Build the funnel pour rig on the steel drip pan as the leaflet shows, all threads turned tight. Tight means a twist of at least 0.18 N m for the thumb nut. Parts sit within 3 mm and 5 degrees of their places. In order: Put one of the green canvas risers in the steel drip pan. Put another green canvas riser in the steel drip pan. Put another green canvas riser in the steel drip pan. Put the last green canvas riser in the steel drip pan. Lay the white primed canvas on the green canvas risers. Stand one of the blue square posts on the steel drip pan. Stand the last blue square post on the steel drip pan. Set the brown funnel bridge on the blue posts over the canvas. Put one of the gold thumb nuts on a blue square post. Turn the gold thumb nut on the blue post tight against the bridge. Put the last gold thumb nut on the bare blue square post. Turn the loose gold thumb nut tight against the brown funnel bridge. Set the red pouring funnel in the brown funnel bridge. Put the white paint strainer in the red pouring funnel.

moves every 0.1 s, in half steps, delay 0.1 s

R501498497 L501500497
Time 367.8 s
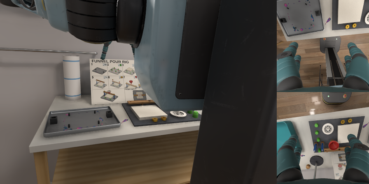C515 R566511440500600500402500478112t519434631i519566631m481566631r481434631e633468405 L480507406500600500598500522112t519566631i519434631m481434631r481566631e421465359

B501497498
B505487494
R502500499 B510475488
L511498504 B515463483
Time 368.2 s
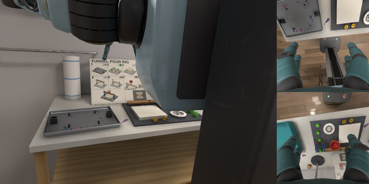C515 R571511442501600500402501480112t519434631i519566631m481566631r481434631e639468406 L485507409501600500598499520112t519566631i519434631m481434631r481566631e426465365

B518454478
B521447475
B522443473
B522442472
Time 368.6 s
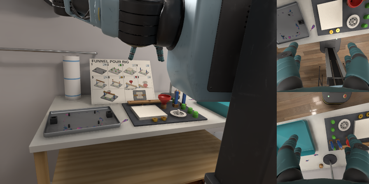C515 R602512453500600500401500488112t519434631i519566631m481566631r481434631e665468412 L513507427500600500599500513112t519566631i519434631m481434631r481566631e450465386

B521444473
B519448475
B517456479
B514466484
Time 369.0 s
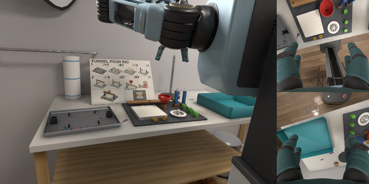C515 R633512461500600500400500495112t519434631i519566631m481566631r481434631e692468415 L543506441500600500600500505112t519566631i519434631m481434631r481566631e475465405

B509477489
B504489495
hold
hold
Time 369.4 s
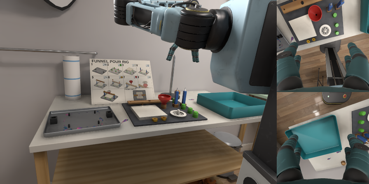C515 R641511463500600500400500497112t519434631i519566631m481566631r481434631e699468416 L550506445500600500600500503112t519566631i519434631m481434631r481566631e482465410

hold
hold
hold
hold
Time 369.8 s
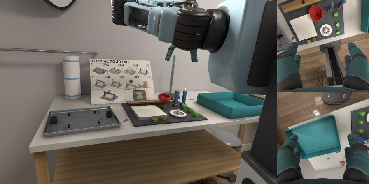C515 R640511463500600500400500497112t519434631i519566631m481566631r481434631e699468415 L550507445500600500600500503112t519566631i519434631m481434631r481566631e482465410

hold
hold
L507516512t500490500i500510500m500510500r500490500
L519536529500498500500t500488500i500512500m500512500r500488500
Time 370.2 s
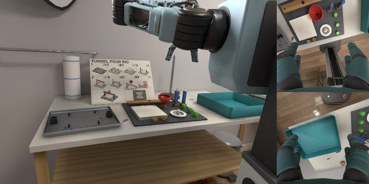C515 R640511462500600500400500497112t519434631i519566631m481566631r481434631e699468415 L550507445500600500600500503112t519564631i519436631m481436631r481564631e483465411

L533560551t500489500i500511500m500511500r500489500
L539574564500496500500t500489500i500511500m500511500r500489500
L543584573502496499500t500489500i500511500m500511500r500489500
L540588576502496499500t500489500i500511500m500511500r500489500
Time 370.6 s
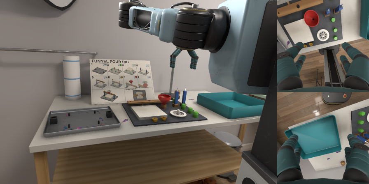C515 R640511463500600500400500497112t519434631i519566631m481566631r481434631e699468416 L556519456500600499600500505082t519548631i519450632m481450632r481550631e490469419

L537590578504496498500t500489500i500511500m500511500r500489500
L531590580504496498500t500489500i500511500m500511500r500489500
L523592582504496500500t500489500i500511500m500511500r500489500
L513590584504494500500t500495500i500511500m500511500r500489500
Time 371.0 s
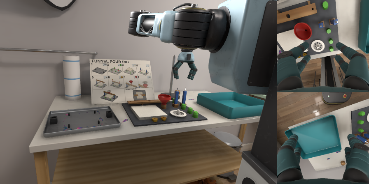C515 R640511463500600500400500497112t519434631i519566631m481566631r481434631e699468415 L562536470500600499600500508056t519535631i519463632m481463632r481537632e500476427

L503590586t500495500i500505500m500505500r500495500
L497590587504496498500i500505500m500505500r500495500
L489590584502496499500t500491498i500512497m500512497r500488497
L487588576502496499500t500498499i500502499m500502499r500498499
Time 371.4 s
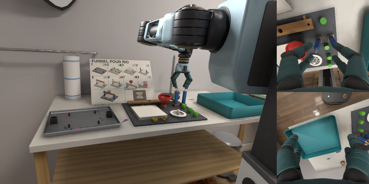C515 R640511463500600500400500497112t519434631i519566631m481566631r481434631e699468415 L563552486500600499599500510041t519529631i519471631m481471631r481529631e510484432

L489576555r500500499
L486578539t500503501i500497501m500497501r500508504
L496508511497500499500t500501501r500511508
L492506512498500501500r500515511
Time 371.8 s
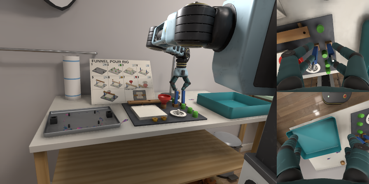C515 R641510459500600501400500497112t519434631i519566631m481566631r481434631e699468416 L564555490504600497599496510041t519529631i519471631m481471631r481519623e516488433

Lr500517511
Lr500518508
L496516502r500518508
Lr500519506
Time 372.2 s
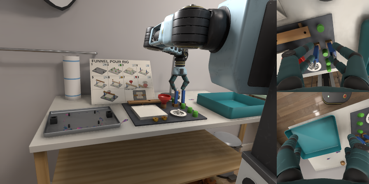C515 R640511462500600500400500497112t519434631i519566631m481566631r481434631e699468416 L563553491505600497599495509041t519529631i519471631m481471631r481523630e515487433

L497520503r500519505
L497518503r500520504
Lr500521503
L498516501r500519502
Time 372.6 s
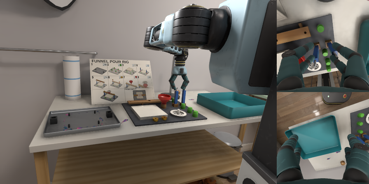C515 R640511462500600500400500497112t519434631i519566631m481566631r481434631e699468416 L563553491506600496599495509041t519529631i519471631m481471631r481529633e515487433

hold
L499514498r500511501
L499512498r500509501
L499510498r500507500
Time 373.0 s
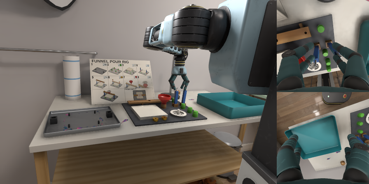C515 R640511462500600500400500497112t519434631i519566631m481566631r481434631e699468416 L563553491506600497599495509041t519529631i519471631m481471631r481536633e514487433

L499508498r500505500
L499504498r500504500
L500492496r500502500
L503478492503498507500r500501500
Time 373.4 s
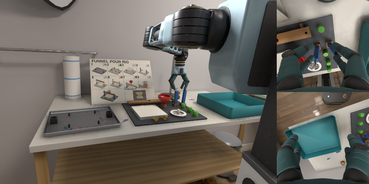C515 R640511463500600500400500497112t519434631i519566631m481566631r481434631e699468416 L562552491504600497599496509041t519529631i519471631m481471631r481536633e514486433

L503462492505498511500r500499499
L503456492507500512500r500497499
L502468495r500494499
L498484496502500505500r500494499
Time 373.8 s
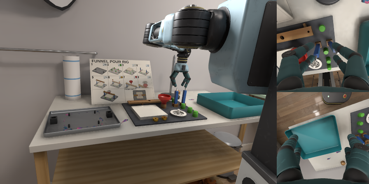C515 R641511463500600500400500497112t519434631i519566631m481566631r481434631e700468415 L563546491498600500599502510041t519529631i519471631m481471631r481534632e514482433

hold
Lr500497499
hold
hold
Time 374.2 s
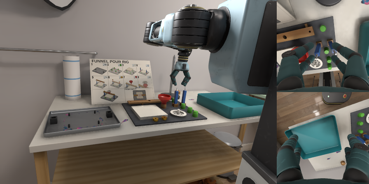C515 R640511463500600500400500497112t519434631i519566631m481566631r481434631e699468415 L563546491497600500599503510041t519529631i519471631m481471631r481529631e514482433

hold
L499500494
hold
hold
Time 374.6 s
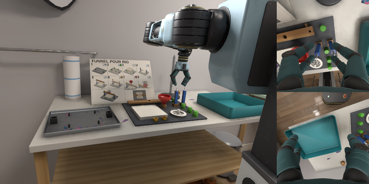C515 R640511463500600500400500497112t519434631i519566631m481566631r481434631e699468415 L563546490497600500599503510041t519529631i519471631m481471631r481529631e514482433

L498498496
hold
hold
hold
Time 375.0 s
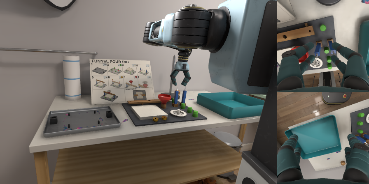C515 R640511463500600500400500497112t519434631i519566631m481566631r481434631e699468415 L563546490497600500599503510041t519529631i519471631m481471631r481529631e513482433

hold
hold
hold
hold
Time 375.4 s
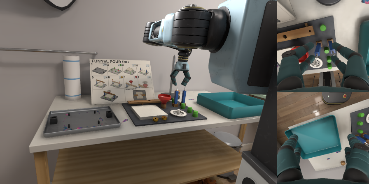C515 R640511463500600500400500497112t519434631i519566631m481566631r481434631e699468415 L563546490497600500599503510041t519529631i519471631m481471631r481529631e514482433

hold
hold
hold
hold
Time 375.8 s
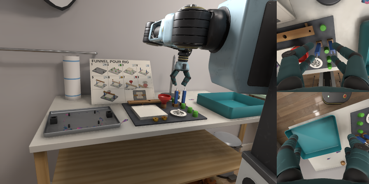C515 R640511463500600500400500497112t519434631i519566631m481566631r481434631e699468415 L563546490497600500599503510041t519529631i519471631m481471631r481529631e514482433

hold
hold
hold
L495498509499500498500t500497499i500503499m500503499r500497499
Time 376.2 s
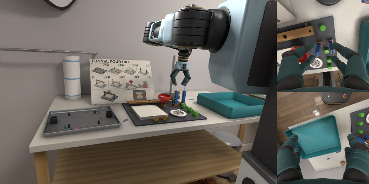C515 R640511463500600500400500497112t519434631i519566631m481566631r481434631e700468415 L563546490497600500599503510041t519529631i519471631m481471631r481529631e514482433

L493502518500500496500t500493498i500510498m500510498r500490498
L492530527t500497499i500505499m500505499r500496499
L492562527500500496500t500501501i500499501m500499501r500501501
L494586522
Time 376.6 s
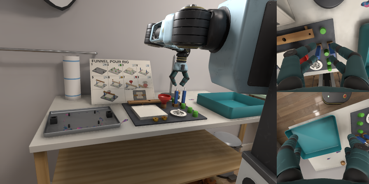C515 R640511463500600500400500497112t519434631i519566631m481566631r481434631e699468415 L562550494500600500600500510032t519525630i519477630m481477630r481524630e517485433

L495590513i500496501m500496501
L498576505t500501500
L497556499
L498532496
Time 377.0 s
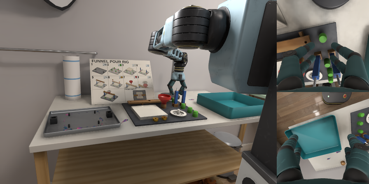C515 R640511463500600500400500497112t519434631i519566631m481566631r481434631e700468415 L562564497500600499600500510038t519527631i519473631m481473631r481526631e521492434

hold
hold
hold
hold
L497516499
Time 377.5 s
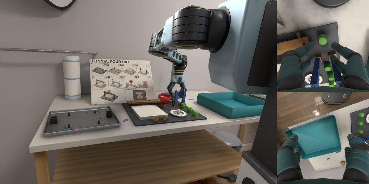C515 R640511463500600500400500497112t519434631i519566631m481566631r481434631e700468415 L562566496500600500600500510038t519527631i519473631m481473631r481527631e521493434

L497534499
L499544498
L499538498
L499524498
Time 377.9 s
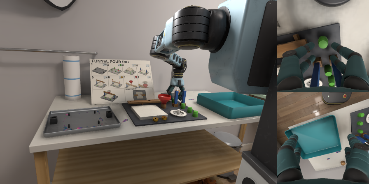C515 R640511463500600500400500497112t519434631i519566631m481566631r481434631e699468415 L562573497500600500600500510038t519527631i519473631m481473631r481527631e523496433

hold
hold
hold
Lt500494500i500506500m500506500r500494500
Lt500496499i500505499m500505499r500495499
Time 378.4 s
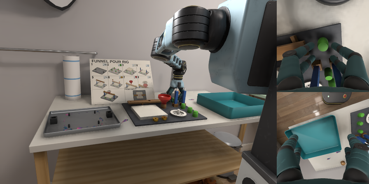C515 R640511463500600500400500497112t519434631i519566631m481566631r481434631e700468415 L561574497500600500600500510036t519526631i519474631m481474631r481526631e524497433

Lt500487496i500520493m500521493r500480493
Lt500495500i500505500m500505500r500495500
Lt500500501i500502501m500502501r500498501
Lt500498500i500504500m500501501r500499501
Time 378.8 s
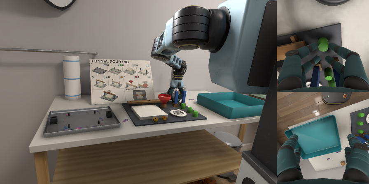C515 R640511463500600500400500497112t519434631i519566631m481566631r481434631e700468415 L561574497500600500600500510023t519520631i519481630m481484630r481516630e524497433

L498500496t500486494i500524489m500521490r500479490
Lt500474487i500538476m500536477r500464477
Lt500472485i500540472m500535475r500465475
Lt500471485i500541472
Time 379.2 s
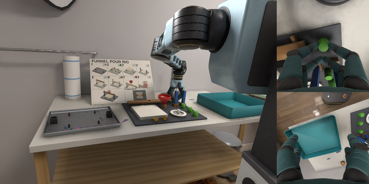C515 R640511463500600500400500497112t519434631i519566631m481566631r481434631e700468415 L561574497500600500600500510018t519518629i519484630m481495626r481505626e524497433

Lm500529479r500472479
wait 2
L498472496
L496442495
L483408492
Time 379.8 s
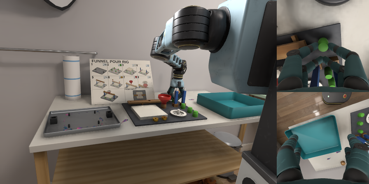C515 R640511463500600500400500497112t519434631i519566631m481566631r481434631e700468415 L561570497500600500599500510018t519518629i519484630m481495626r481505626e522495433

L468390486
L441392476
L417406465
L394436457
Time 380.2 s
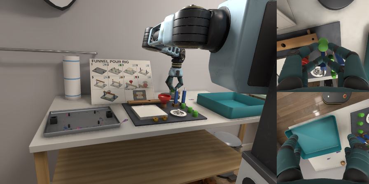C515 R641511463500600500400500497112t519434631i519566631m481566631r481434631e700468415 L553552493500600501600500510018t519518629i519484630m481496626r481505626e508485431

L381464452e397476449
L373490451e402488442
L373508449e409496437
L372516447e416504434
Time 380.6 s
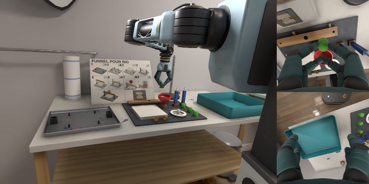C515 R640511463500600500400500497112t519434631i519566631m481566631r481434631e700468415 L531548485500600501600499510018t519518629i519484630m481495626r481505626e490482421

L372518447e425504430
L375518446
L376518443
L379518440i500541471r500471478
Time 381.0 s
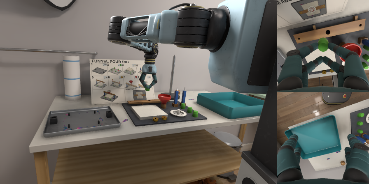C515 R640511463500600500400500497112t519434631i519566631m481566631r481434631e700468415 L509552476501600501599499510018t519518629i519484630m481496626r481505626e476483407

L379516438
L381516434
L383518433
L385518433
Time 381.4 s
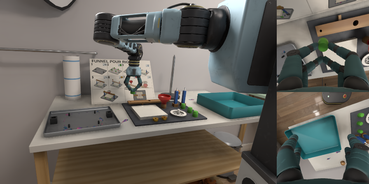C515 R640511463500600500400500497112t519434631i519566631m481566631r481434631e700468415 L487555465501600500599499510018t519518629i519484630m481495626r481505626e468484392

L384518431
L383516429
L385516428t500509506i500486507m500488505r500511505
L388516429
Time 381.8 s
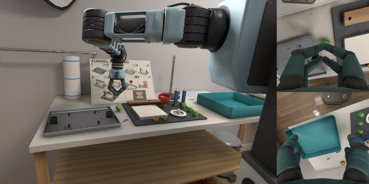C515 R640511463500600500400500497112t519434631i519566631m481566631r481434631e699468415 L466558453501600500600499510000t519508626i519497625m481495627r481506626e464485378

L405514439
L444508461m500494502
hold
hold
